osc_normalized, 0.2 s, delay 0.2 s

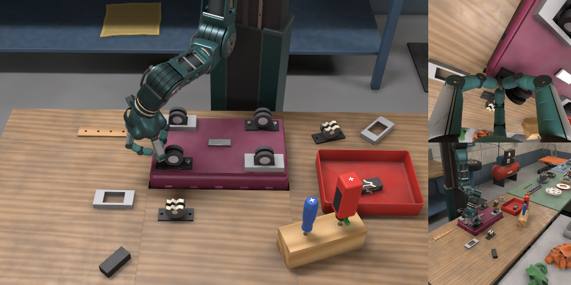R 413 -52 86, -5 12 -99, -37 92 13, 11, tips 0 -14 136, 12 7 136, -12 7 136. Base. Camera 1216 467 1096, -64 -28 -72, -40 92 -1

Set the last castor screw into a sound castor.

[0.000, 0.000, 0.000, 0.000, 0.000, 0.000, 0.87, 0.000, 0.000, 0.000, 0.000, 0.000, 0.000, 0.000, 0.000, 0.000, 0.000, 0.000, 0.000]
